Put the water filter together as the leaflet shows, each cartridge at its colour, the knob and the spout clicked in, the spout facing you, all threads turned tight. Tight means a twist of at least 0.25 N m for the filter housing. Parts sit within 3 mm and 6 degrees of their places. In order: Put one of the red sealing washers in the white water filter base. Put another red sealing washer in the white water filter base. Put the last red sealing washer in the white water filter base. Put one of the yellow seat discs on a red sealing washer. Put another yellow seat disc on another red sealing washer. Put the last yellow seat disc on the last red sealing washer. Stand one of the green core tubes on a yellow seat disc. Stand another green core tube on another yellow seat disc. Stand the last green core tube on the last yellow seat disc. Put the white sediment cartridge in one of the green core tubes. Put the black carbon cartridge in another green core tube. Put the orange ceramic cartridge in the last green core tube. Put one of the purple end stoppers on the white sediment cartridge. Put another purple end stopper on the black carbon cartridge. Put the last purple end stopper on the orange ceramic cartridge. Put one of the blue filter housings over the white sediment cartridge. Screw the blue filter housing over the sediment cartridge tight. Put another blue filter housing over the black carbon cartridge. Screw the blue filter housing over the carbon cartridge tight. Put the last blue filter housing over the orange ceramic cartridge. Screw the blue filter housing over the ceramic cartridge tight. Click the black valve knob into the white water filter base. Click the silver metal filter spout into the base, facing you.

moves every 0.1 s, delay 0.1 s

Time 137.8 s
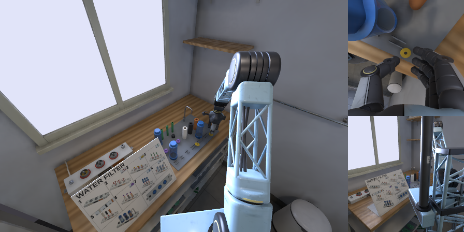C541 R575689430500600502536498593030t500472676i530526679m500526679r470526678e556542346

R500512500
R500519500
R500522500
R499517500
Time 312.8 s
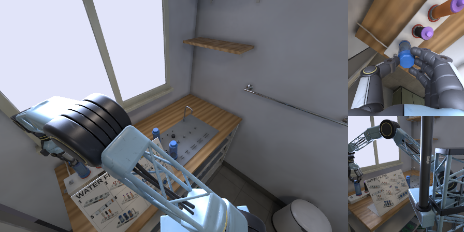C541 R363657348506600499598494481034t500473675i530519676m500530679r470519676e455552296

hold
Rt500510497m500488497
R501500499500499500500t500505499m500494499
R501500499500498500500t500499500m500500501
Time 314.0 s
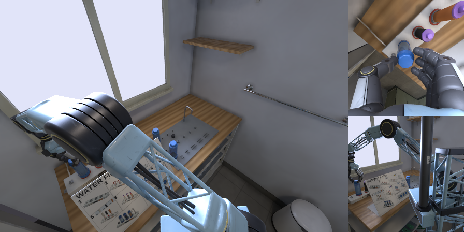C541 R364657348506600501600494506048t500466676i530528677m500537679r470528677e456551297

R501500500500451500500t500498500i500505501m500498499r500505501
R500500499500450500500t500501500
R500499499500450500500
R501499500500451500500e511496515
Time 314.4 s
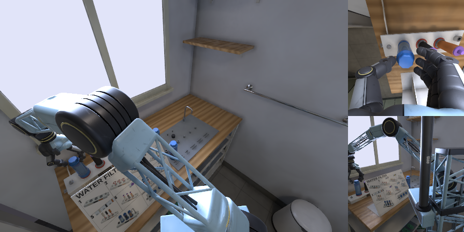C541 R364658348504600505573493568050t500462676i530534678m500536678r470534678e460549300

R501499500500452500500
R501500501499453500500
R501500499499453500500
R500500500500452500500
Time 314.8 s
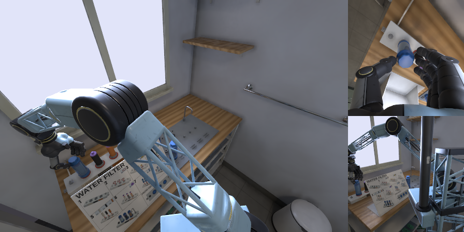C541 R364657348501600507514493599050t500463676i530535678m500536678r470535678e464548306

R501499500500452500500
R501499500500452500500
R501500501499453500500
R500500500499454500500
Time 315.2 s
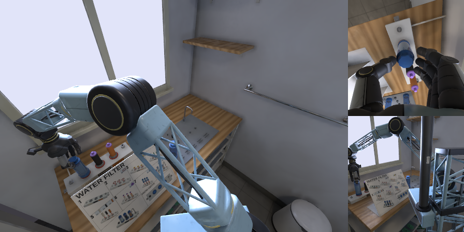C541 R364657348496600506448493585050t500463676i530535678m500536678r470535678e469547312

R501500500500454500500
R501500500500454500500e510505523
R501500500500454500500
R501500501499455500500
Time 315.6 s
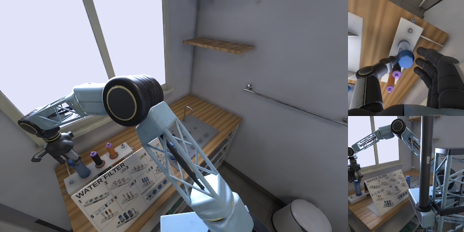C541 R364658347494600502404493529050t500463676i530535678m500536678r470535678e474549322

R500500500499454500500
R500500500499454500500
R500500501500454500500
R500500501500455500500
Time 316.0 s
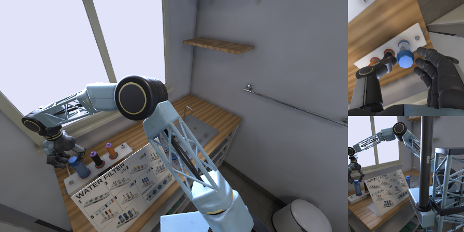C541 R364658347494600498407494465050t500463676i530535678m500536678r470535678e476554330

R501499500500454500500
R501500501500454500500
R500500500500454500500e501518518
R500500500500454500500
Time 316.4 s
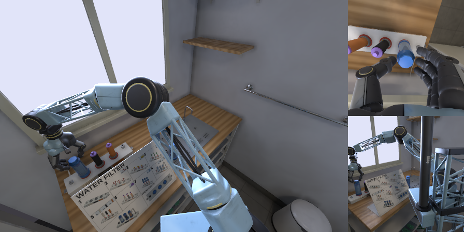C541 R364657348497600495447494415050t500463676i530535678m500536678r470535678e477560338

R500501501499453500500
R500500500499453500500
R499500500500452500500
R499500500501452500500
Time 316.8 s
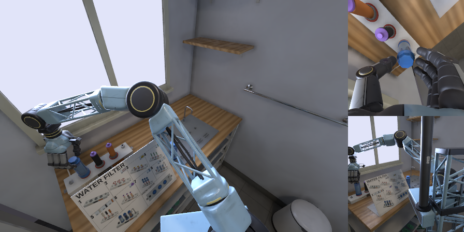C541 R364657348501600493511493401050t500463676i530535678m500536678r470535678e476566343

R500500500500452500500
R500500500500453500500e496516509
R500500499500455500500
R500500500500461500500
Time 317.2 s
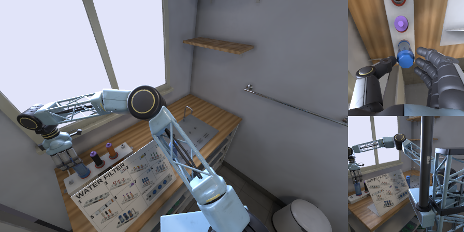C541 R364657348504600495564494424050t500463676i530535678m500536678r470535678e475571345

R500500500500470500500
R501500500500484500500
hold
hold
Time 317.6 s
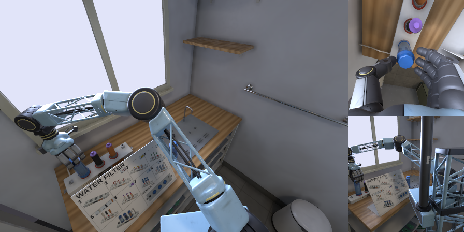C541 R364657348506600497587494451050t500463676i530535678m500536678r470535678e474574347

R500499500500500500500
hold
R500500500
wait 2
R500500500
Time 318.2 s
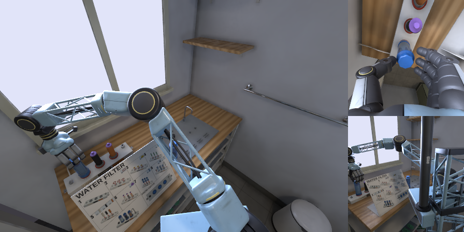C541 R364657348506600497587494451050t500463676i530535678m500536678r470535678e474574347

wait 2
R500500500500501500500t500502500i500498500m500498500r500498500
Rt500506500i500494500m500494500r500494500
R500500501500502500500t500509500i500491500m500491500r500491500
R499500501t500505500i500495500m500490500r500495500
R499500501500502500500t500505500i500495500m500495500r500495500
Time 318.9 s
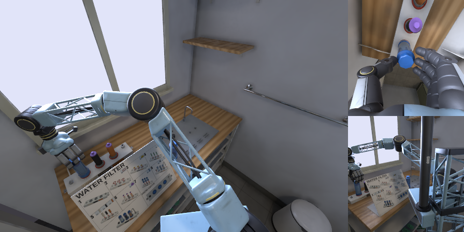C541 R364657348506600497586493450041t500467676i530530678m500531678r470530678e474574347

R499500500500504500500t500501500i500501500m500499500r500499500
R500500501500513500500t500504499i500498500m500497499r500498500
R500500501500524500500t500508498i500497499m500494498r500497499
R500500501500536500500t500511497i500495499m500492498r500495499e503493498
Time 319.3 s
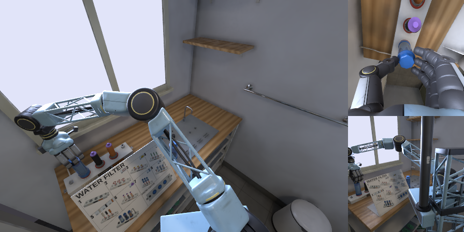C541 R363657348505600496579493439037t500471676i530527678m500531679r470526678e474573346

R500500500501543500500
R501500500500547500500t500510497i500496499m500489498r500496499
R501499499500548500500i500496499m500488497r500497499
R501499500500548500500r500497499
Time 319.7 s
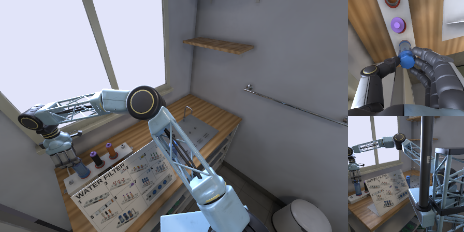C541 R364658349503600494530493405034t500474675i530522677m500531679r470521677e475568344

R501500499501547500500m500487497e505484490
R501500499501546501500
R501499499500546501500
R500499499500546500500
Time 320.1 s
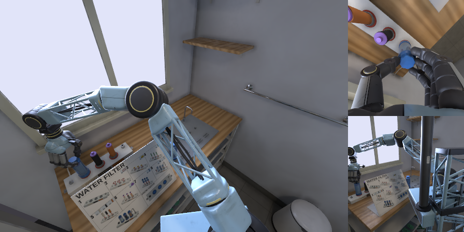C541 R364658348499600494473494404034t500474675i530520676m500531679r470519676e477563340

R500500499500546500500
R500499499500546500500
R500499499501547500500e499485483
R499500499501547500500
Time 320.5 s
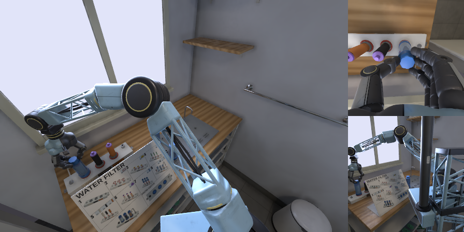C541 R365658348495600496420493440034t500474675i530520676m500531679r470519676e477556334

R499500499501546500500
R499499500500546500500
R499500500500546500500
R499500500501546500500
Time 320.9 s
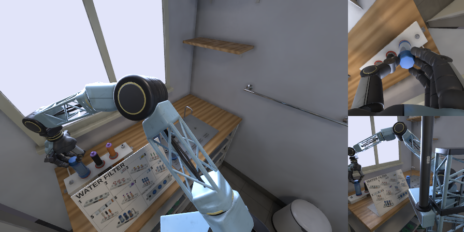C540 R365658347494600500401494510034t500473675i530520676m500530679r470519676e475550325

R499500500501546500500
R499500500501546500500
R499500500500546500500
R499500500500546500500
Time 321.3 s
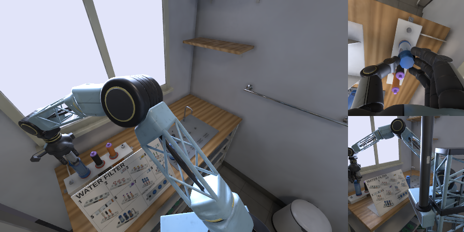C541 R364658347495600504427494568034t500473675i530520676m500530679r470519676e471547316

R499500501501547500500
R499500501501548500500e489501483
R499500501501548500500
R499500501500548500500
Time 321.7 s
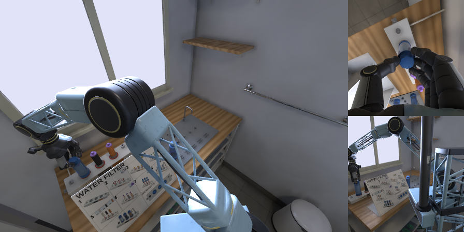C540 R364658347498600506484493599034t500473675i530520676m500530679r470519676e466547309

R499500501500548499500
R500500501500548499500
R500500501501548500500
R500500501501548500500
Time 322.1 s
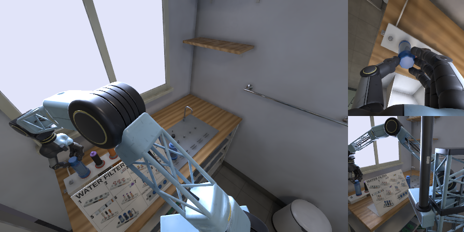C541 R363658347503600506550494587034t500473675i530520676m500530679r470519676e461549303

R500500501500549500500
R500500501500550500500
R500500501500550500500
R501500501500548500500
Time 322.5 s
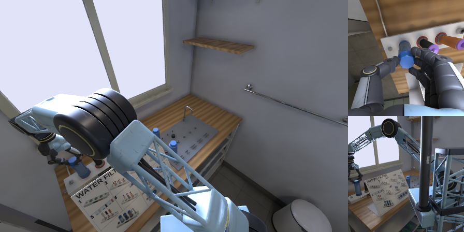C541 R363658348506600503594494534034t500473675i530520676m500530679r470519676e457551298

R501500501500541500500
R501500500500532500500
R501499500500518500500e499501500
hold
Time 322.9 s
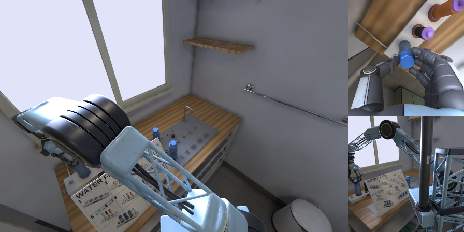C541 R363658348506600499599494485034t500473675i530520676m500530679r470519676e455552296

hold
Rm500489497
R501500499500499500500t500505499m500495499
R501500499500498500500t500499500m500500501
Ri500501500m500501500r500501500
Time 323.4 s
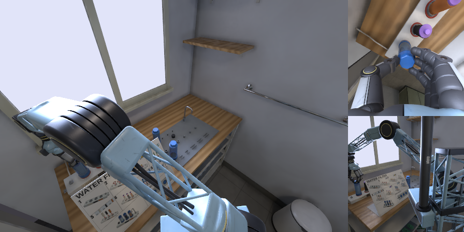C541 R363658348506600499598494480035t500473676i530520676m500531679r470519676e455552297

R502500499500498500500t500499500
R502500499500498500500i500502500m500501499r500502500
R502499500500496500500t500499500i500503500m500502500r500503500
R501499500500486500500t500495500i500507501m500505500r500507501
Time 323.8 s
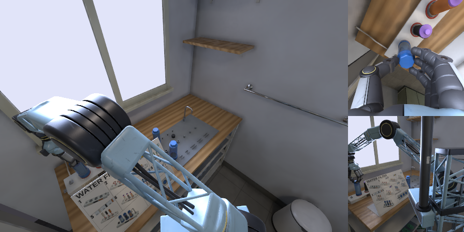C541 R364658348506600499598494482038t500470676i530521676m500531679r470520676e456552297

R501500500500475500500t500491500i500512501m500506500r500512501
R501500499500463500500t500491499i500511501m500504499r500512501
R501500500500455500500t500495500i500508501m500501499r500509501
R500499499500451500500t500499500m500499500
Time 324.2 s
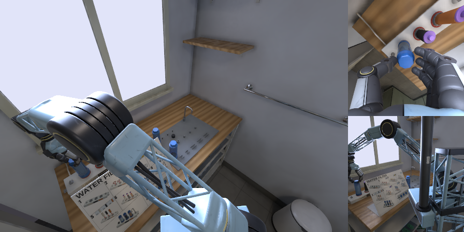C541 R364658348506600501599494514050t500464676i530531677m500537679r470530677e457551298

R501500500500451500500m500498500
R500499500500451500500i500501500
R501499500500452500500
R501499499500452500500
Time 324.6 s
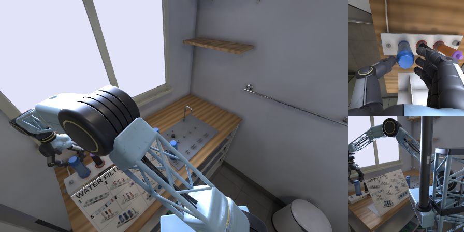C541 R364658348504600505567493574050t500462676i530534678m500536678r470534678e460549302

R501500500500452500500
R501500500499452500500e513497519
R500500500499452500500
R501499501500452500500
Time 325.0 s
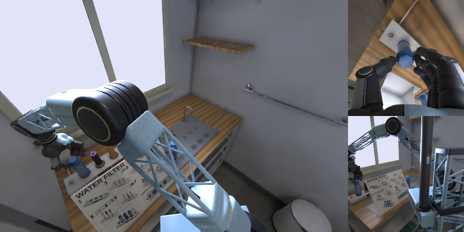C541 R364658348500600507505493600049t500462676i530535678m500535678r470534678e465548307

R501500500500453500500
R501500500499454500500
R501500501499454500500
R501500500499454500500
